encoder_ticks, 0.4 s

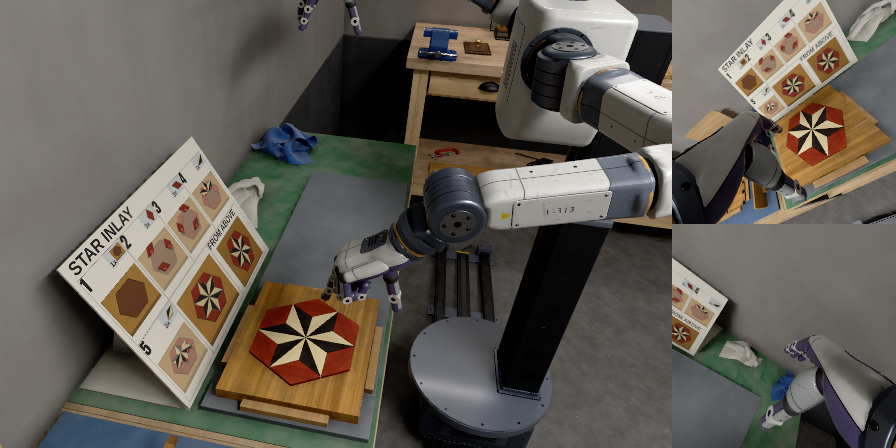R joints 112 8 -79 92 -105 99 -99, 516 70 443, 0 0 -100, 100 0 0, 96, tips 15 -12 123, 21 106 124, 4 106 125, -13 107 122, -28 104 102. L joints 83 115 -95 107 97 -42 -12, 354 590 187, 0 0 -100, -100 0 0, 65, tips 15 8 124, 15 -100 125, 7 -44 74, -10 -40 66, -21 -39 59. Torso joints 786. Camera 305 1139 711, 13 -80 -58, -98 -19 4
3319,2144,1147,3097,854,3172,924,96,15,-12,123,21,106,124,4,106,125,-13,107,122,-28,104,102,2997,3361,964,3269,3148,1571,1913,65,15,8,124,15,-100,125,7,-44,74,-10,-40,66,-21,-39,59,786

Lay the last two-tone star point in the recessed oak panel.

done
